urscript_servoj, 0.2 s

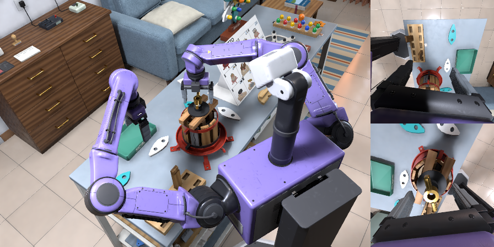R joints 137 1 50 73 119 94 56, 517 8 289, 0 1 -100, -59 -80 0, 94. L joints 150 60 60 103 -6 -137 15, 420 300 382, 0 0 -100, 98 22 0, 94. Torso joints 722. Base. Camera -360 457 1206, 63 -27 -73, -49 -87 -10
servoj([2.3894, 0.0183, 0.8768, 1.2674, 2.0760, 1.6477, 0.9760]) # right
rq_move(0) # right
servoj([2.6264, 1.0538, 1.0517, 1.8041, -0.0967, -2.3943, 0.2600]) # left
rq_move(0) # left
set_torso([0.722])
set_base([0.000, 0.000, 0.0000])

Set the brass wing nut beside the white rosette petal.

servoj([2.3900, 0.0193, 0.8769, 1.2692, 2.0761, 1.6468, 0.9768]) # right
servoj([2.6272, 1.0538, 1.0516, 1.8049, -0.0962, -2.3944, 0.2607]) # left
set_base([0.000, 0.000, -0.0002])
